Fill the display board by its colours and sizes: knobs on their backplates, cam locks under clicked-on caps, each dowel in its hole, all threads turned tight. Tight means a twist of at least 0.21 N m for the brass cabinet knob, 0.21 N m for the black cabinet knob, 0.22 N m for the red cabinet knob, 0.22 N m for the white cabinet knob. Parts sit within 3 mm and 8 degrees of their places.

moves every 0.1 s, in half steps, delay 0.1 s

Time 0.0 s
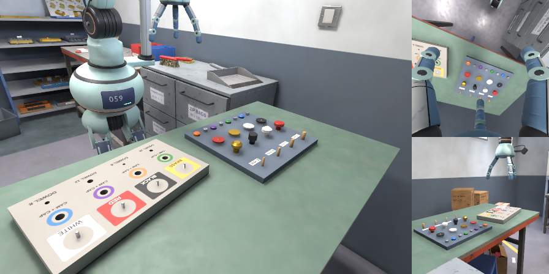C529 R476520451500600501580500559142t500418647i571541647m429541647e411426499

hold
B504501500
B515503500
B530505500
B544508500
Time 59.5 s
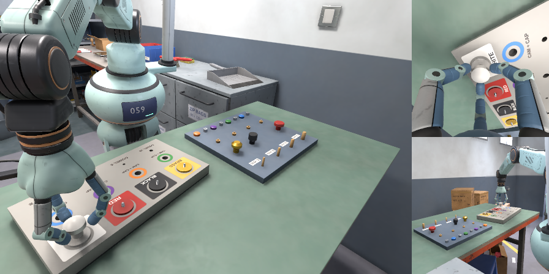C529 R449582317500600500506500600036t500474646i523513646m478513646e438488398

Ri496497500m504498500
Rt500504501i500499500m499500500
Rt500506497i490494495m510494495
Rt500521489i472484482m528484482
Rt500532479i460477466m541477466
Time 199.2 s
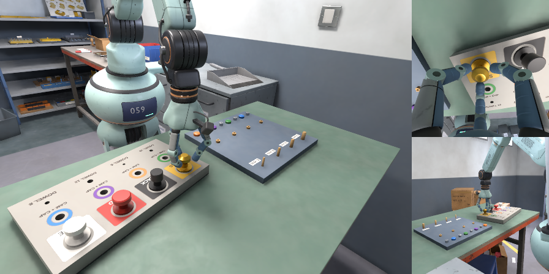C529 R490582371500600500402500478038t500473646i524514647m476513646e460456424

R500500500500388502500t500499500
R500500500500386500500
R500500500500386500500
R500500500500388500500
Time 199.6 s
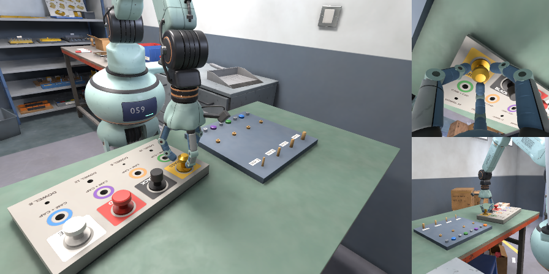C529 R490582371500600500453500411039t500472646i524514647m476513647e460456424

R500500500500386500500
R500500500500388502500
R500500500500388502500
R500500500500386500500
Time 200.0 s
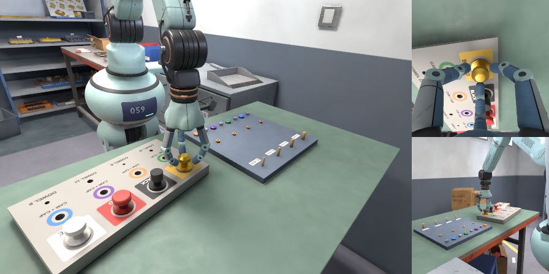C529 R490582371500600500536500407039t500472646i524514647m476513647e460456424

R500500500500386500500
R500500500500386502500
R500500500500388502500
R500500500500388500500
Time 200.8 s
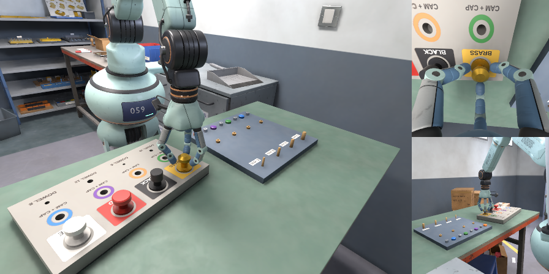C529 R490582371500600500587500550039t500472646i524514647m476513647e460456424

R500500500500388500500
R500498500500386500500
R500500500500390500500
R500500500500404500500
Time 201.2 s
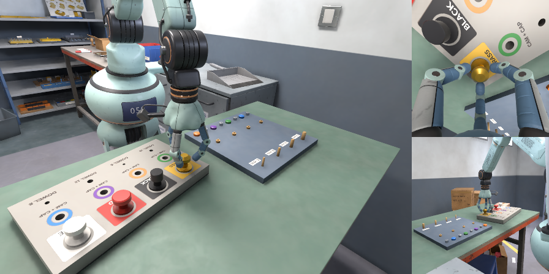C529 R490582371500600500519500598039t500472646i524514647m476513647e460456424

R500500500500432500500
R500500500500470500500
R500500500500492500500
hold
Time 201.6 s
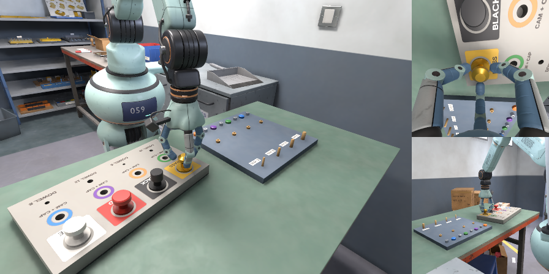C529 R490582371500600500469500595039t500472646i524514647m476513647e460456424

hold
Rt500505500i495497500m504498500
hold
Rt500505500i495497500m504498500
Rt500505500i495497500m504498500
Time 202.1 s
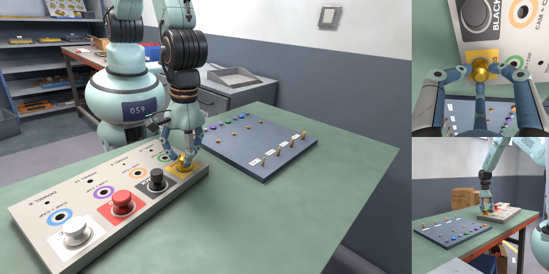C529 R490582371500600500468500595033t500476646i521512647m479512647e460456424

Rt500499500i499500500m504498500
Rt500501500i498499499m501499500
Rt500516493i480488489m518489490
Rt500527486i467481477m531482478
R500500500500520500500t500528484i466480474m533482475
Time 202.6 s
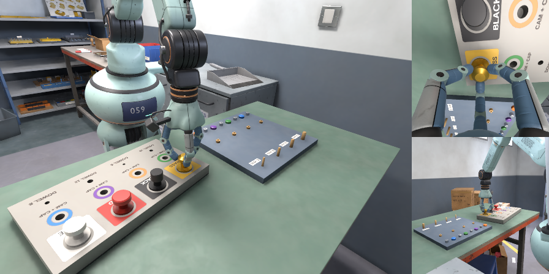C529 R490582371500600500468500595027t500478647i519511647m482510647e460456424

R500500500500554500500m532482476
R500498500500582500500
R500498500500602500500i467480475
R500498500500610500500t500530482i464478470m535480472
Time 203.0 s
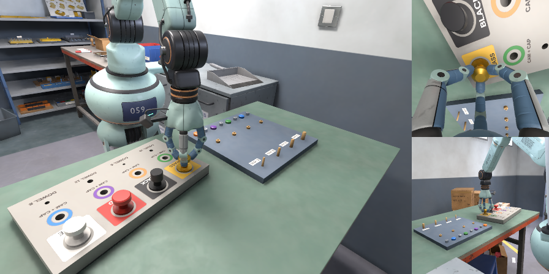C529 R490582371500600500505500600025t500480646i518510646m483510646e460456424

R500498500500612500500t500533479i461476465m538478467
R500498500500614500500t500536475i458475459m541476461
R500498500500614500500
R500498500498612498500m540476462
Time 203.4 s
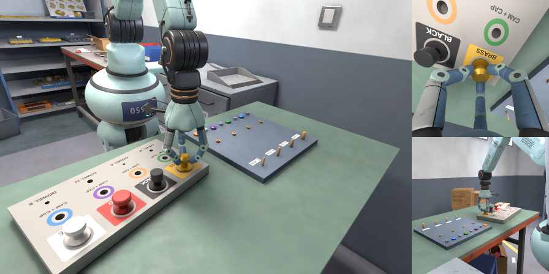C529 R490582371500600501578500562024t500480646i518510646m483510646e460457424

R500498500498614498500t500535476
R500498500500614500500
R500498500502614500500
R500498500500614500500
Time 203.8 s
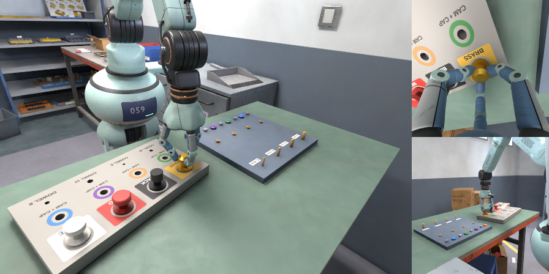C529 R490582371500600500600500493024t500480646i518510646m483510646e460457424

R500498500498612500500
R500498500500612498500
R500498500500614498500
R500500500500614500500
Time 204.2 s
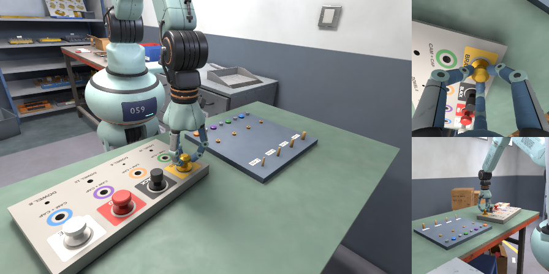C529 R490582371500600500560500420024t500480646i518510646m483510646e460457424

R500500500500614500500
R500498500500614500500
R500498500500612500500
R500500500500614500500
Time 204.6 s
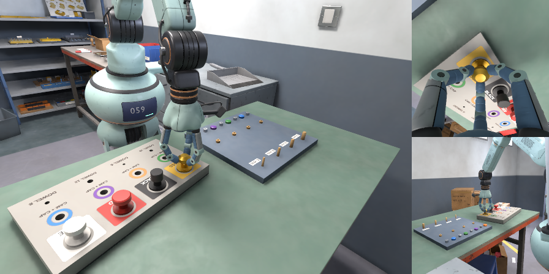C529 R490582371500600501468501405024t500480646i518510646m483510646e460457424

R500500500498614500500t500533478i460475463m538477465
R500500500498614500500m539477465
R500500500500614498500t500535476i458475460m540476462
R500500498500616498500t500531480i462477467m536478469
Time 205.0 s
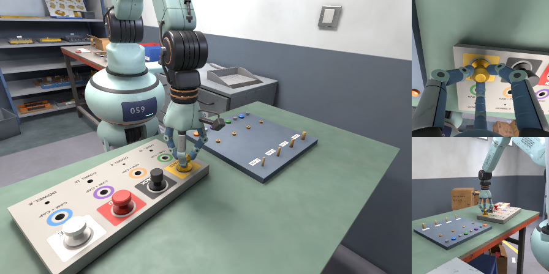C529 R490582371500600500407500463024t500480646i518510646m483510646e460457424

R500500498500616500500t500526485i467480475m530481477
R500500498500608500500t500529482i463479470m533478472
R500500498500594500500t500532479i458479465m534474468
R500500498500570500500t500535476i454482460m534469463
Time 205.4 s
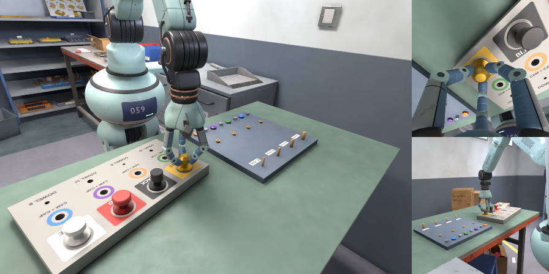C529 R490582371500600500410500544025t500480645i521505646m487515645e460457424

R498498498500532500500i452485459m531467464
R496498496500510500500m529465465
Rt501534477i450487460m528464465
hold
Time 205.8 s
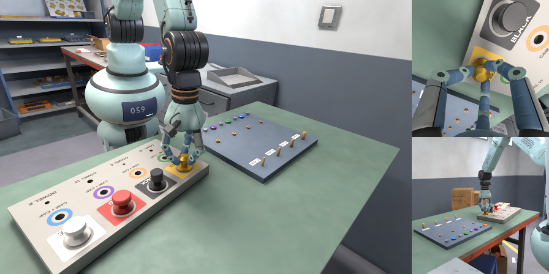C529 R490582371500600500428500570025t500481645i522502646m491517644e461457424

R496498496500494500500t500519490i469491483m518478484
R496498496500482500500t500501500i500499500m501500500
R496498496500480500500t500498500i502501500m499501500
R498500498500488500500t500497500i504501500m498502500
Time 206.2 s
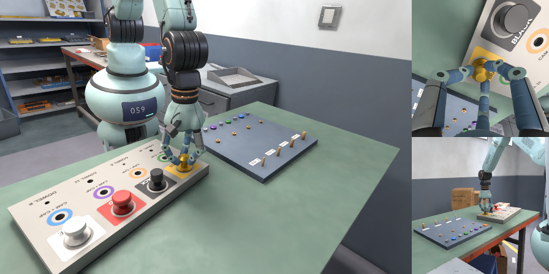C529 R490582371500600500424500565026t500479646i522503646m489517645e461456424

R498490498500504500500t500495500i504505500m494501500
R498470500500518500500t500493500i502507500m491500500
R500456502500520500500t500496501i500508501m489498501
R500454502502512500500i499506501m493496501
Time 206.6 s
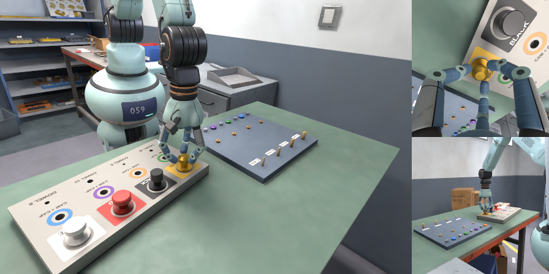C529 R490579371500600500425501567037t500473646i526508646m483519645e460455425

R500464500
Ri499502500
Rm500499500
R500500500
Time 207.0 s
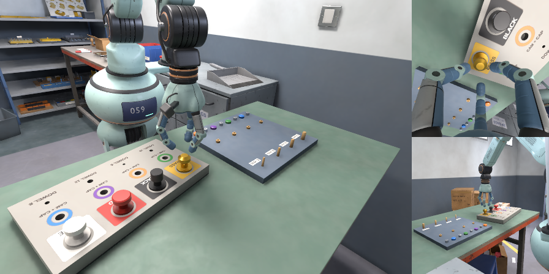C529 R490572371501600500429500571041t500472647i525513647m476515646e458451428

hold
Rt500497501i502501501m498501501
Rt500485504i513508504m487507504
Rt500467504i530518504m470517504
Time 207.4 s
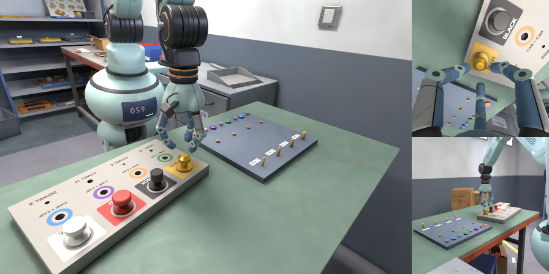C529 R490572371500600500429500570041t500471647i525514647m475515647e458451428

Rt500458501i540523500m460522500
Rt500464496i534519495m466519496
Rt500478495i520511495
hold
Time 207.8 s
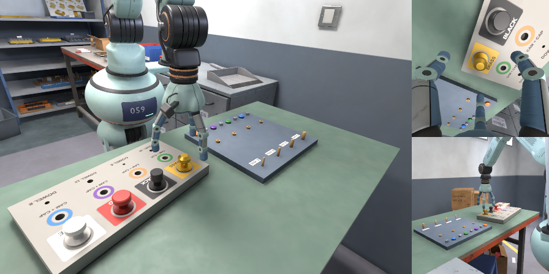C529 R490572371500600500429500570128t500428650i563536650m437536650e458451428

hold
hold
hold
R505496510t500513500i490494500m510494500
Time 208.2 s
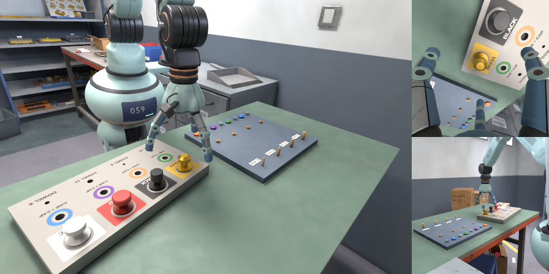C529 R490572371500600500429500570142t500418647i571541647m429541647e458451428

R512490521
R515488531500496500500t500511499i491495499m509495499
R517490537500492500500t500506499i492496499m509495499
R522490546500488500500t500505500i491495500m510495500
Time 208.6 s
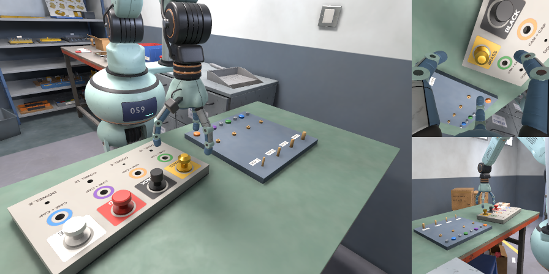C529 R492570375500600500428500570123t500431647i561535647m439535647e458449431

R527490554500484502500t500505500i490495500m510494500
R529492558500480502500t500506500i490494500m511494500
R530496562500480500500t500507500i490494500m510494500
R530496562500482498500t500508500i490494500m510494500
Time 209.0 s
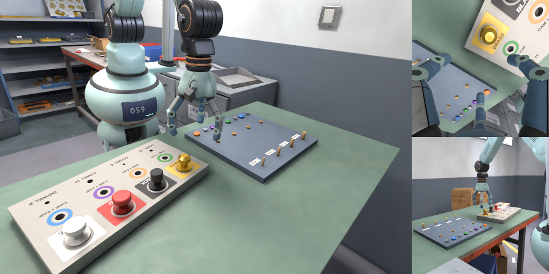C529 R497568385500600500422500562104t500437646i551530647m450529647e460445437

R529496560502482500500t500508500i490494498m510494496
R529496560502482500500t500508500i490494493m510494492
R530498562500482500500t500508500i490494489m512493487
R530498562500480500500t500511497i489494488m510494490
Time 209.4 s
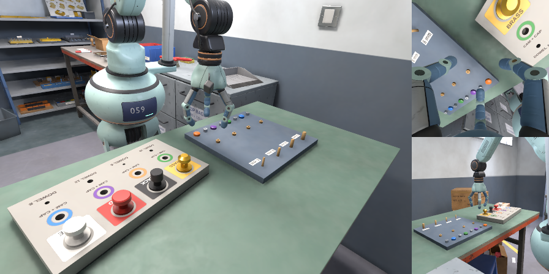C529 R504567400500600500413500549074t500448646i537521644m465520643e462442444

R530500562502480500500t500512493i490494492m509495494
R529500560502482500500t500512490i496498496m503499498
R531500559500482500500t500512489i497498499m503498499
R530504562500482500500t500510493i497499500
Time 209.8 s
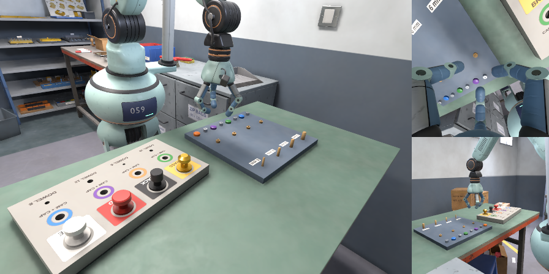C529 R510567414500600500406500535047t500463640i525514633m476514633e464440450

R530506562502480500500t500507498i499500500m501499500
R529508560502480498500t500501502i491495495m509495495
R529510560500482498500t500494503i499499500m501500500
R529512560500482500500t500499498
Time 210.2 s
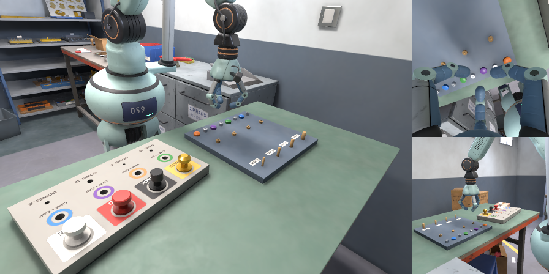C529 R517568427500600500402500521036t500472634i522513632m478512632e467439455

R529516560502482500500t500504497
R529522558502482500500
R527524556500480500500
R527528556500480500500
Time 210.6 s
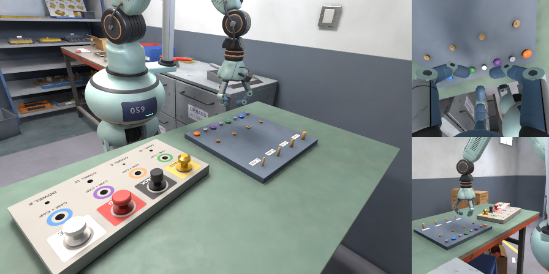C529 R523572440500600500400500508036t500473633i522513632m478513632e473440459

R525530552502482500500
R522538548502482500500
R522542540500482498500
R517540533500482498500
